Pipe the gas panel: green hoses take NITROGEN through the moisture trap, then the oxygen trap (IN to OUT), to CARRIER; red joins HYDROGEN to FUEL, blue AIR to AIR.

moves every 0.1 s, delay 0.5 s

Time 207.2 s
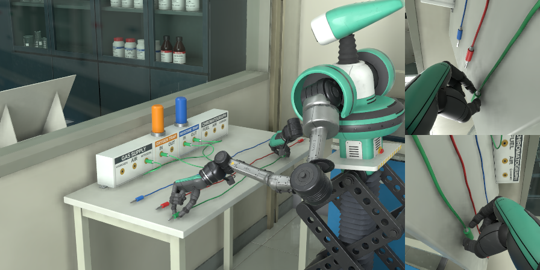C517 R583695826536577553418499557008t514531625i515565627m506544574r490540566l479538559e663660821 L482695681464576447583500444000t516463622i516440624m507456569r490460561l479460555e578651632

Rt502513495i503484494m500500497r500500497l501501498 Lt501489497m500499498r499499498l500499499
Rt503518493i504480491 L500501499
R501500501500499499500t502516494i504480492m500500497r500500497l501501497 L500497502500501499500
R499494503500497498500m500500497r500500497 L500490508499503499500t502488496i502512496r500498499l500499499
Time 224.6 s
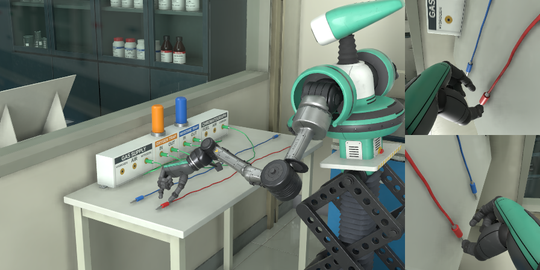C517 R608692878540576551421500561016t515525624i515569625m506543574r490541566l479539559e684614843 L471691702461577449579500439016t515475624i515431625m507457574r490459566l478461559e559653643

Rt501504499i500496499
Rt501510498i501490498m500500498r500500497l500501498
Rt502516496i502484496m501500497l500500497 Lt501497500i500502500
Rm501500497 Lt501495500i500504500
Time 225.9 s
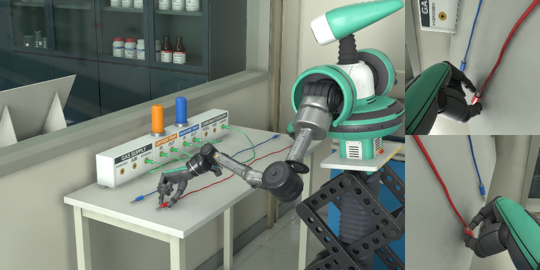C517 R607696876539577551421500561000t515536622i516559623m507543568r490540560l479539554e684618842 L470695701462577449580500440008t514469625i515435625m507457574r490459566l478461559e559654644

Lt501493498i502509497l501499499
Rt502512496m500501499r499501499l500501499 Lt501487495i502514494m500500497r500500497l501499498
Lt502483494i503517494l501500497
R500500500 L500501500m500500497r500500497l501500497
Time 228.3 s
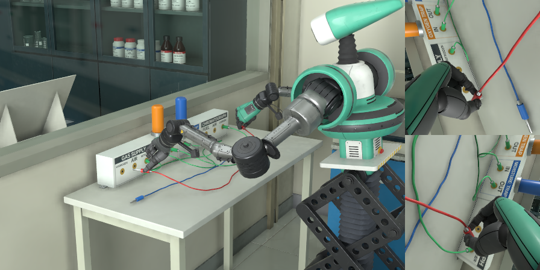C517 R537675859480570568418527449001t515536623i516558625m507545562r489543556l478542551e645636843 L450675732430571493482473405000t515463624i516440625m507455563r489457556l478458551e534637655

R496512504500494499500 L496508503499504501500t502487496i502513496
Rt501508497i501492497 Lt501492497i500509497
Rt501504499i501496499 Lt501493498i500507498
Rm500500501 L500500499500500500500m500500501r500500501l501500501
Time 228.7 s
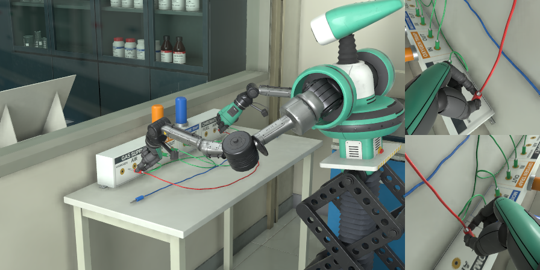C517 R519679857465571560441533426001t515536623i516558625m507545562r489543556l478542551e632636841 L444680739431572508456468416000t515463624i516440625m507455563r489457556l478458551e530638667

hold
Rt500506499r500500501 Ll501501501
hold
R500499502500502500500 L497496501499501498500
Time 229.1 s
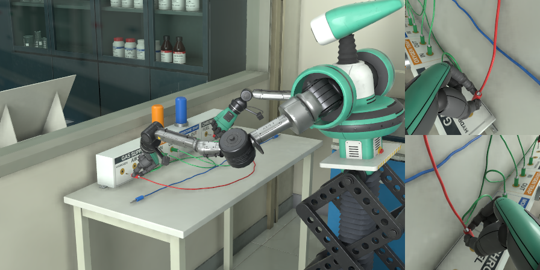C517 R516685858460572556450534421001t515535623i516559625m507545562r489543556l478542551e627636839 L441685742432572512450466421001t515463624i516440626m507455563r489457556l478458551e528638673

R500498504500503499500i501493498m500500501l500500501 L494494502498502497500
R497498504 L493495504t501492498i501508498
R495499504 L494499504
R494500504 L494499504
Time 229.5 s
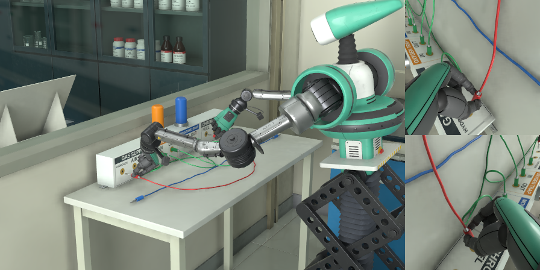C517 R516685858460572556450534421002t515535624i516559625m507545563r489543556l478542551e627636839 L441685741432572512449466421001t515464624i515440626m507455564r490457557l478458552e528638673

R494499504 L494499504
L496499503
R499499501
hold
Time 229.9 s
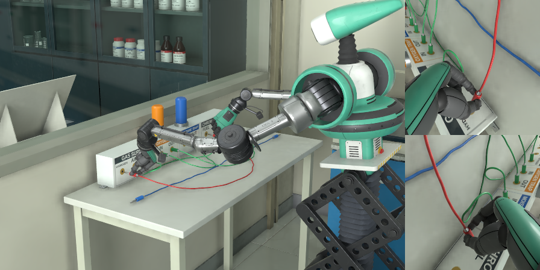C517 R515684860462573557448534422002t515535624i516559625m507545564r489543557l478542552e625636838 L439683742434574512447466422001t515463624i515440626m507455564r490458557l479459552e526635678

hold
hold
R500500500
R499500501t502508497i501492497 L499499501t500491497i502510497
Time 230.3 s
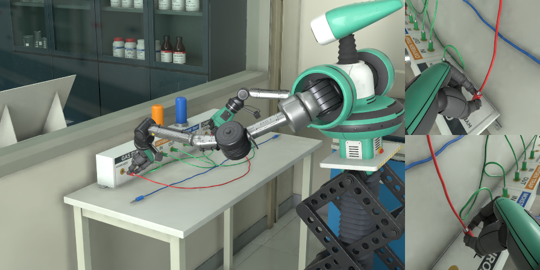C517 R513684861462573557448534422002t515535624i516559625m507545564r489543557l478542552e623635837 L437683744434574512447466422001t515463624i515440626m507455564r490458557l478459552e525634681

R497499502t502509497m500500499r500500499l501500499 L497498502i502511497
R495498503i501491497 L496498503m500500499r500499499l500499499
R495498503 L495499503i501511496
R497499502
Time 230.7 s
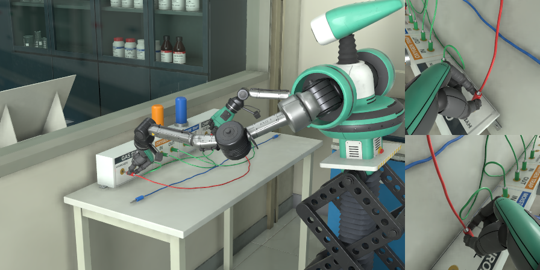C517 R513684861462573557448534422002t515535624i516559625m507545564r489543557l478542552e623635837 L437683744434574512447466422001t515463624i515440626m507455564r490458557l479459552e525634681

Rt500510497i501491497 L498499502t501488496i502512496
Rt500512496i501489496 Lt500485495i502514495
Rt501514495i502487495 Lt501483494i503516494
Rt501516494i503485494 Lt500482493i503518493
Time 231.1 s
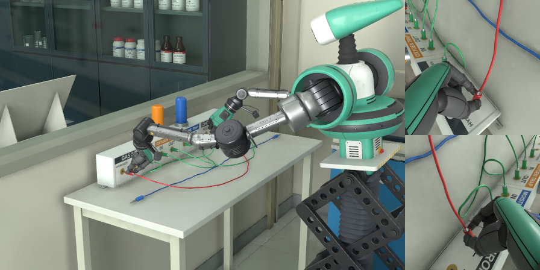C517 R512684862462573557448534422001t516536624i516559625m507545563r490543557l478542551e621635837 L436683744434574512447466422001t515463624i516440626m507455563r490457557l478458551e525634682

R499500502t501519493i503482493 L498500501t501479491i504521491
R499501502t501520492i503481492 L497500502
R498501503i503481493 L496500503t500480492
L496500503
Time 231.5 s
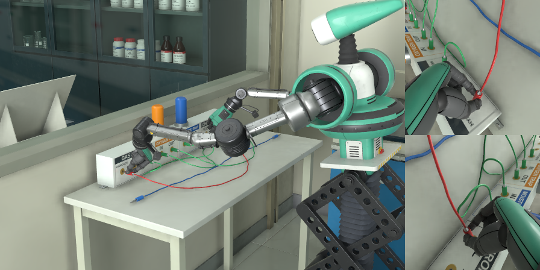C517 R511684862462573557448534422001t516536624i516559625m507545563r490543557l478542551e620635837 L435683745434574512447466422000t516463624i516441625m507455563r490457556l478458551e525633684

R497500503 L496500503
R496500503
hold
R497500502t501518493i500479491
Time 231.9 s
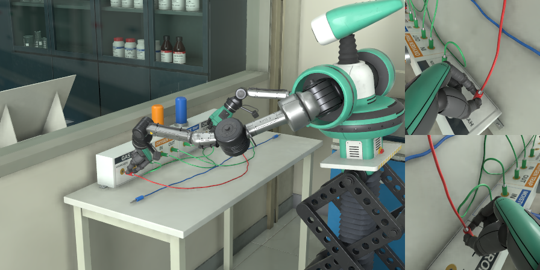C517 R511684862462573557448534422000t516536624i516558624m507545563r490543557l478542551e620635837 L435683745434574512447466422000t517462624i518441626m507455563r490457556l478458551e525633684

hold
hold
hold
L499500501
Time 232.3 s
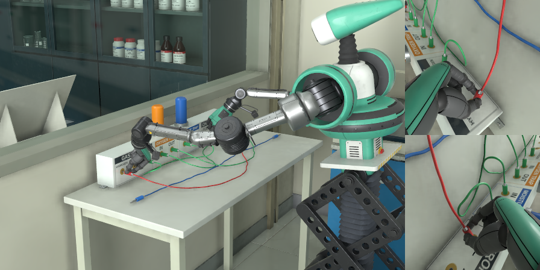C517 R511684863462573557448534422000t516537623i519559626m507545563r490543557l478542551e619634836 L434683745434574512447466422000t517462624i518441626m507455563r490457556l478458551e524632686

L498500502
hold
L498499502
hold
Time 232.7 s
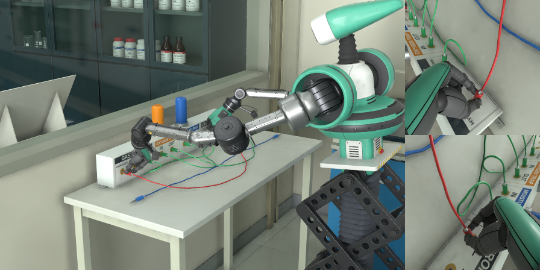C517 R510684863462573557448534422000t515537623i516559625m507544563r490543557l478542551e619635836 L434683745434574512447466422000t517462624i518441626m507455563r490457556l478458551e524632686

L498500502
hold
hold
R500500500t503514495i503485494 L500500500t500485495i501516494
R503501499t501505499i501495499 L503500498t500495498i500506498
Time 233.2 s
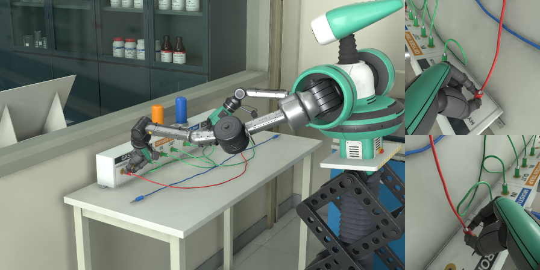C517 R510684863462573557448534422000t515537623i516559625m507544563r490543557l478542551e619634836 L434683746434574512447466422000t517462624i518441626m507455563r490457556l478458551e524632687

R509503496500499500500t500499500i499500500 L509504493501499502500t500501500i500499500
R514505493500498501500t500499500i499501500 L515506489502498503500
R512504493i500501499 L514505489t501501500i500498500
R505500496500499500500 Lt502500500i500499500
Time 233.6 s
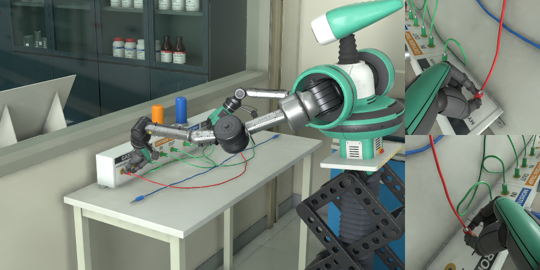C517 R510684863462573557448534422000t515537623i516559625m507544563r490543557l478542551e619634836 L434683746434574512447466422000t517462624i518441626m507455563r490457556l478458551e524631687

Rt501498500i500501500m500499503r500498502l500499502 Lt501503500i500499500m500501502r500501502l500501501
R499501501m500499507r500497504l500499503 Lt499503500i499500500m500501506r500502503l500502503
Rt500497501m499500505l501497504 Lt499503500r500503504l501502506
Ri499500500m499500503r500499506l501499505 Li499500500m499500506r500501505l500501504
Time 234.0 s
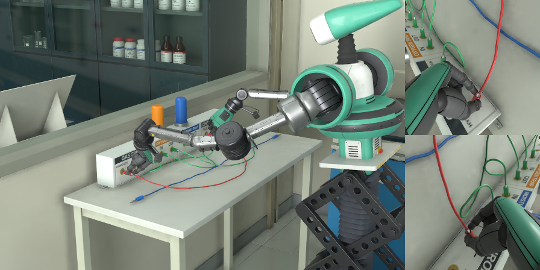C517 R514686861460572557449534421002t514535624i516560626m507545563r490543557l478542551e625636838 L437684743432572512450466421003t515465624i518439626m507455563r490457556l478458551e527637677

Rm500500502 Lt499501500i499500500m499500506l500500502
Rm500500502 L501499499r500500504l500500502
Rm500500502r500500502l500500502 L501499500m500500502r500500502
Rm500500502 Lm500500501r500500502
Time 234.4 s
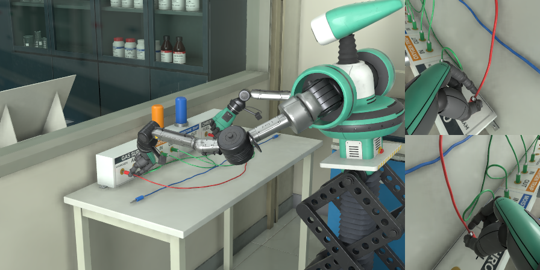C517 R514686861460572557449534421003t515534623i516562625m507543566r490541559l478541553e624636838 L438685743432572512450466421004t517466624i517438626m507456565r490458558l478459552e527637677

Rm500500502 Lm500500501r500500502l501500501
Rm500500502 Ll501500501
Rt500505500i500496500m500500503 Lt500495500i500506500l501501502
L499501500
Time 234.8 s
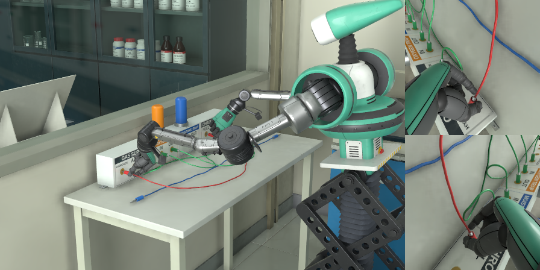C517 R514685861460572557449534421005t515532624i515562625m506543570r490540564l479540558e624636838 L438684743432572512450466421006t515468624i516438626m506456573r490459564l478460557e527637676

Rt500505500i500495500 Li501506500
R499499500t500505500i500495500 L499500500t500496500i501507499
R497499502t500505500i501495500 L497499502t500496500
R494499504t500501499i500498499 L494499504t500499500i500503499
R492500506t500509497i501490497m500500499 L491500506t500493497i501507497m500500499r500500499l500500499
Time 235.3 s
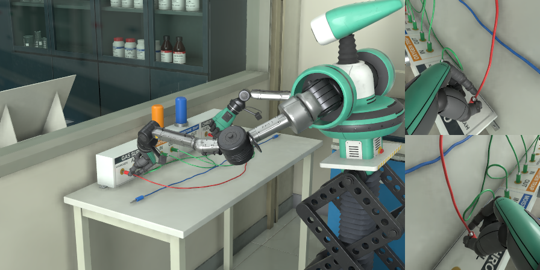C517 R514685861460572557449534421001t515535625i516559625m507543574r490540565l478539559e624636838 L438685743432572512450466421001t515465624i516442626m506456574r490459566l479461560e527637677

R490500507t500515495i502484495m500500497r500500497l501500497 L489499507t500487495i502512495m500500497r500500497l500500497
R488500508t500519493i503482493 L487499509t499484494i502515494l501500497
R487500510i503482493m500500497r500500497 L486499509t499485495i502516494m500500497r500500497
R486500511t499519493m500500497r500500497l501500498 L485500510t499486495m500500497r500500497l501499497
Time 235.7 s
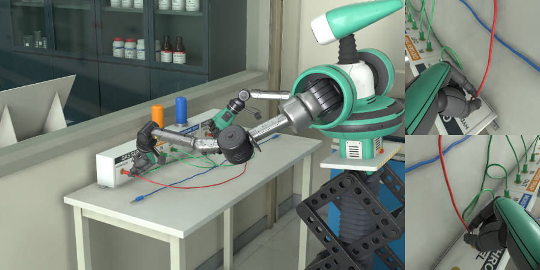C517 R513685861460572556450534421000t516538625i516556626m507543574r490540565l478539559e623636837 L437685743432572512449466421000t516463625i516446626m506456574r490459566l479461560e527636679

R488501510m500500497l501501498 L487500509t500486495m500500497
R491499508 L490498507m500500497r500500497
Rm500500497r500501497l500500498 Lt498485494m500500497r500500497l500500498
R491500508 L489498506
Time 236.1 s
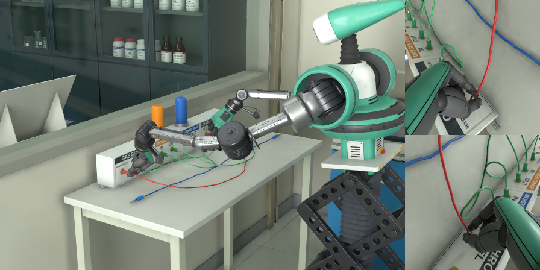C517 R511685862460573556450534421000t517538625i516555626m507543571r490540563l479539556e619635835 L435685744432573512449466421000t517462624i516446625m506456571r490460563l479461557e525634684

Rm500500497r500501497l500500498 Lm500500497r500499497l500500498
hold
R493500507t499516494i503486494 L491498504t497487495i502511495r500499499
R496500505t498505498i501497498m500500502r500500502l500500502 L494498502t497497498i501500498m500500502r500500502l500500503
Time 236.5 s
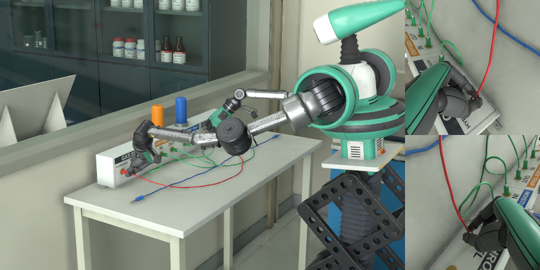C517 R510685863461573556450534420000t518538625i516554626m507543568r490540559l479540554e617635835 L434685745433573512449466421000t519462624i517448625m506456567r490460559l479460554e525633687

R499501503t497492499i499509499m500500507r500499506l500499505 L496498500t496509500i499488500m500500505r500501506l500501504
R502501501t497487500i498513500 L500498499t496513501i498484501m500500509r500501505l500501507
R505496498500502501500t496486500i497514500m500500503 L504494497501499501500t495514501i497484501
R510487494500504501500t498491500i498509500m500500502r500500502l500500502 L509488494501497500500t498508500r500500502l500499503
R518477492500509503500t499497500i499502500m499500502r500500502 L513478490502493500500t500502500i500498500r500500502l500500501
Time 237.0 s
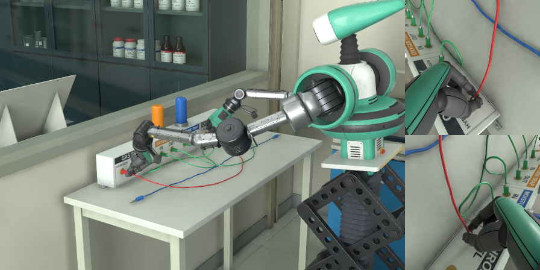C517 R510685863461573556450534421000t519538625i518555626m507543566r490541558l479540553e618635835 L434685745433573512449466421000t519462624i517448625m506456565r490459558l479460553e525634686

R527470493500516504500r500500502l501500502 L518471486503487500500m500500501r500500502
R534473500499522505500t500501500 L518473483505482501500r500500502
R537484510499526506500r500501501 L514482484506478501500i500501500
R539495519499528507500i500499500 L509493485507475501500
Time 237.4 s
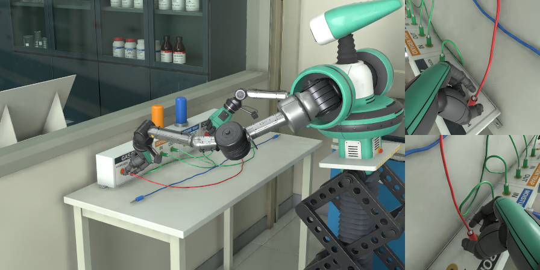C517 R512683862461572558447534422016t515525624i515569625m507543572r490540563l478539557e622635837 L435683744432572511451466420017t514475624i515431625m506456574r490460563l478461559e526636680

R539500522499529507500 L505498487507474501500
R539501523499529507500 L504500487507474501500
R539501524499529507500e527498501 L503500487508474501500
R540500524499529507500 L503501486507473501500
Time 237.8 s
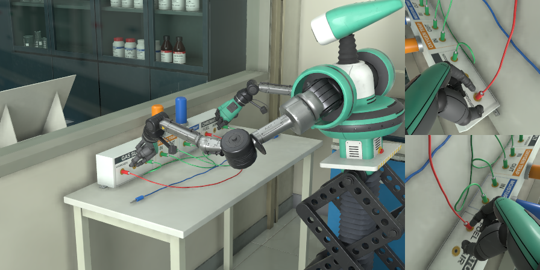C517 R526673863474570566425529440016t515525624i515569626m506543573r490540566l479539559e637635842 L442673737429571499472471408016t515475624i515431625m506456574r490460566l478461560e530637664

R539500524499529507500 L503500486507473501500
R539501524499530506500 L503501486507473501500
R539501525499530506500 L503501486507473501500
R539502525499529507500 L503503486507473500500
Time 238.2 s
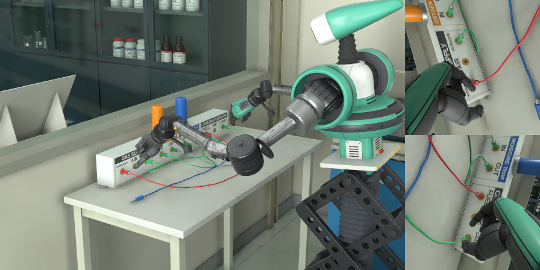C517 R540673872493570571407520471016t515525624i515569626m506543573r490540566l479539559e648636843 L444673732431571482504479402016t515475624i515431625m506456574r490460566l478461560e533639659

R541506526499529507500 L503506485506473500500
R540515525499527506500 L503516486505476501500
R536528523499524504500 L502530488505480501500
R528532518499518503500 L502535490503485500500
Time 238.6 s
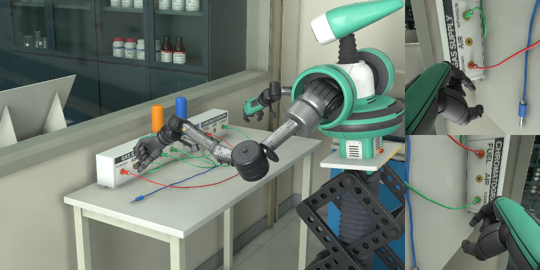C517 R557674882516572568401510512016t515525624i515569626m506543573r490540566l479539559e657635843 L446673725441572465541489410016t515475624i515431625m506456574r490460566l478461560e537643657

R518527511500511502500 L501529494502491500500
R510517505500505501500 L501517497501495500500
L501507498
R501501500
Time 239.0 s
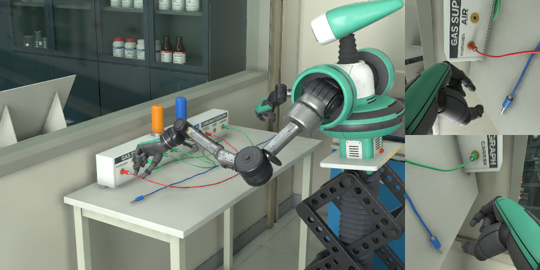C517 R574678893533575557413502549016t515525624i515569626m506543573r490540566l479539559e663635843 L448678719455575452571498429016t515475624i515431625m506456574r490460566l478461560e540648661

R500500500
hold
hold
R500502495 L500503499
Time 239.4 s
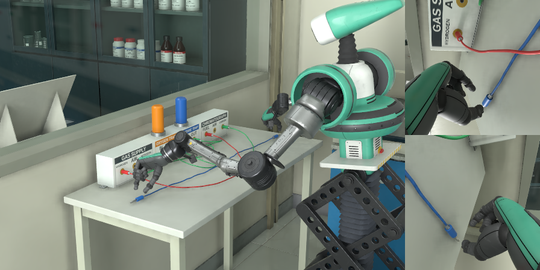C517 R581688897539577551421500561016t515525624i515569626m506543573r490540566l479539559e664638841 L448688717461577450579500439016t515475624i515431625m506456574r490460566l478461560e543653663

R499505491 L499507498500499501500
R498511489501499500500 L499512496500498501500e500501499
R497516490e499504498 L499514496500498500500
R498517494 L499512496500498500500
R500511499 L499508497
R501507500 L500504498
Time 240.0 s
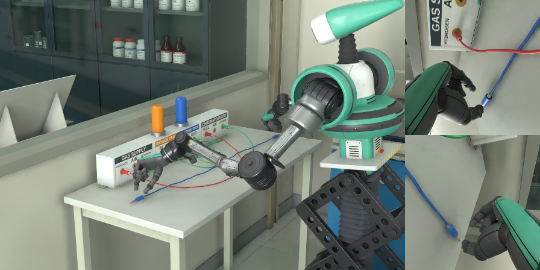C517 R581689896539577551421500561016t515525624i515569626m506543573r490540566l479539559e665639840 L448689716461577449579500439016t515475624i515431625m506456574r490460566l478461560e543653664

hold
Rt501500500
hold
Rt501502500i500496500 Lt501498500i500502500
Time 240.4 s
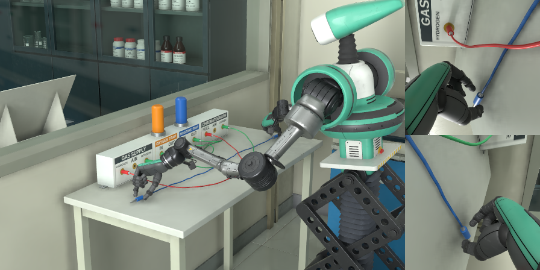C517 R581694893539576552420499560016t515525624i515569626m506543573r490540566l479539559e664640840 L448694715462577448581500441016t515475624i515431625m506456574r490460566l478461560e543653664

Rt501504500i500494500 Lt501496500i500504500
hold
Rt501505500i501492499 Lt501495500i500505500
Rt501504500i501492499 Lt501495500i500505500
Rt501504500i501492499 Li500505500
Rt501504500 Lt501495500i501506500
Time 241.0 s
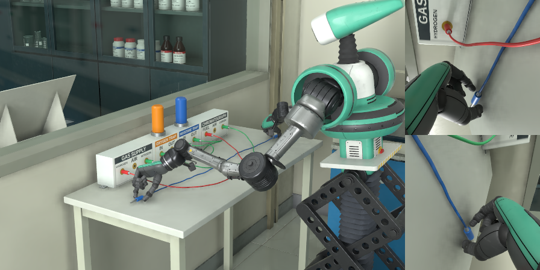C517 R581696893539576552420499560015t514525624i514569626m506543573r490540566l479539559e664641839 L448694714462577448581500441015t514474624i515432625m506456574r490460566l478461560e544654664

Rt501504500i501494500 Lt501495500i501506500
Rt501504500i501494500 Li501507500
Rt501504500i501493500 Li501508500
Rt500502499i501495498 Lt501496499i501507498m500500499
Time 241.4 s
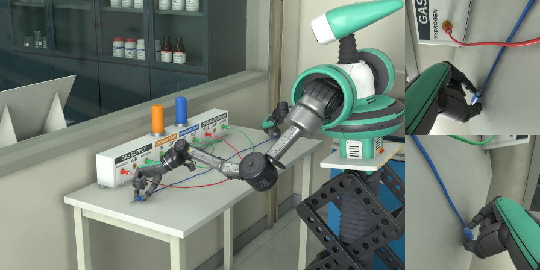C517 R581695893538576552420499560007t514531624i515562626m506543574r490540566l479539559e664641839 L448694714462577448581500441007t514468624i515437626m506456574r490460566l478461560e544654664

Rt501508497i502489496m500500499r500500499l500500499 Lt501489496i502512495m500500497r500500498l501499498
Rt502513495i503484493m501500497r500500497l500500497 L500502500t502483494i503516493r500500497
Rt502515495i503483493 Lm500500497l501499497
R500501499499499499500m500500497r500500497 L501501500t502482494i503519492m500500497r500500497
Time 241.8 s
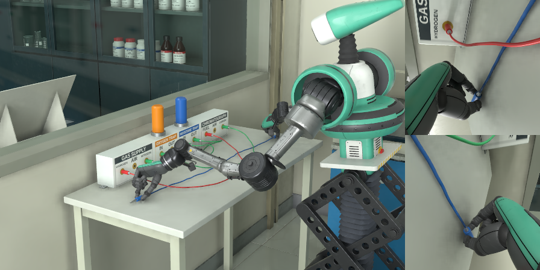C517 R581695893538576552420499560003t515534625i515560627m506543574r490540566l479539559e664641839 L448694714462577448581501441002t515466625i515440627m506456574r490460566l478461560e544654664

R498493498499497499500m500500497r500500497l501501498 L501494502499502499500m500500497r500500497l500500498
R494483497500493498500t501515495i503484494m500500497l501501498 L501484505498506499500m500500497l500500498
R488468495501487497500t501513496i502486495m500500497r500500497l501501498 L501468509497512500500t502485495i503517494m500500497r500500497l500500498
R482459491500481495500t500508498i501491498m500500497r500500497l500500498 L503460513496517499500t501490497i502512496m500500497l500499498
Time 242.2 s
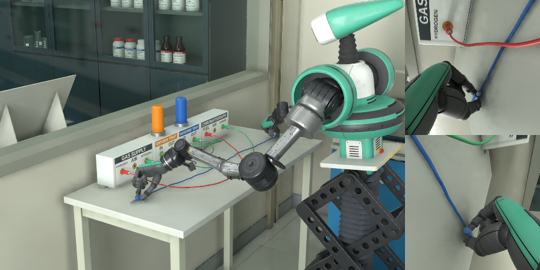C517 R581695893538576552420499560001t515535624i516558626m506544571r490540563l479539557e664641839 L448694714462576448581501441000t515464624i516442626m506456572r490460563l479460557e544654664

R476463488500476494500t501507498i501492498m500500497l500500498 L505463518495521499500t501491498i502511497m500500497r500499497l500499498
R472475486501473494500t501509498i502490497m500500497r499501498l500500498 L507474522494524499500t501489497i502513496m500500497l500499498
R470487485501473493500t501511497i502488496m500500497r499501498l500501498 L508485524493526499500t501487496i502514495m500500497l500499498
R469492485501473493500t501513496i502487495m500501498 L508491525493526499500t502485495i503516494m500499498r499499499
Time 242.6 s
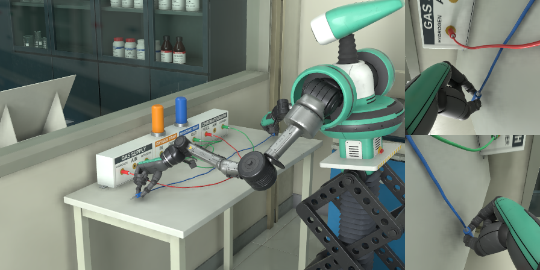C517 R578689892535575556414501552001t515535624i516557625m506544568r491540560l479540555e665638841 L448688716458575450575498434000t515464624i516442626m506456568r491460560l479460555e542651661

R468496485501472494500t502514495i502486494m500501498r500501499l500501499 L508496525494526499500t502483495i503517494r499499499l500499499
R468497485500472494500t502516495i503484494 L508497525494526499500t502481494i503518493
R468498484500472494500r500502499 L508498525494526498500r500499499
R468497484501472494500 L508498525494526498500t502483494
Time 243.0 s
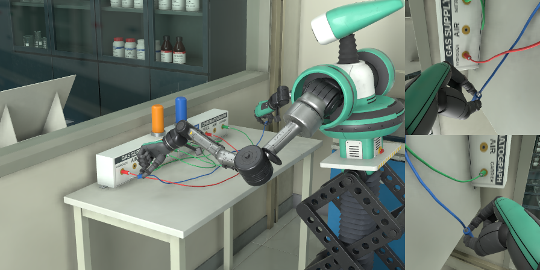C517 R566677886519572567402509518001t515534624i516557626m507544565r490541558l479540552e665633843 L450676725444572460550490414001t515465625i516442626m507456564r491459557l478459552e539646658

R468498485501472494500 L507498524494526499500r500499499
R469498486501472493500 L507498524494526499500
R469500487501473493500 L505500524494525499500
R470502489501473494500 L503504524494525498500
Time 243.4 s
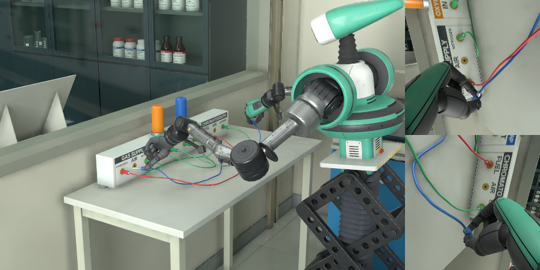C517 R552676879498570571404519479001t515535624i517557626m507545563r490542557l478541551e659632845 L453675737433570476514481403001t514464625i516442626m507455563r490458557l478458551e536642658

R472511495500475494500 L497513520494523498500
R476519502500478495500 L492520517495520499500
R482521505500483496500 L490521512496514500500
R489518505501489498500t503515495 L492516507498509500500
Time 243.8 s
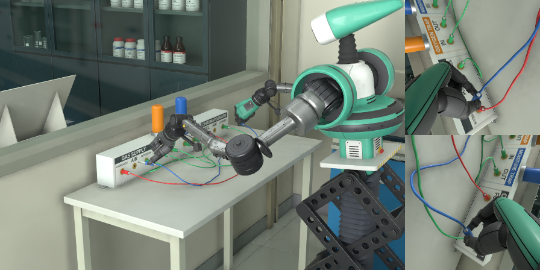C517 R540675874479570569419527448001t515535624i517557626m507545563r490543556l478541551e652632845 L455674746429570493482473405001t514464625i516442626m507455563r490457556l478458551e533639661

R496510503501494499500t503513496i501487495 L496509502499505500500t503485495i503516494m500500499
R500503501t502508497i500491497 Lt502490497i502512496
Rt502507498i500493498 Lt502491497i502510497m500501500
Rm500500501 Lr500500501
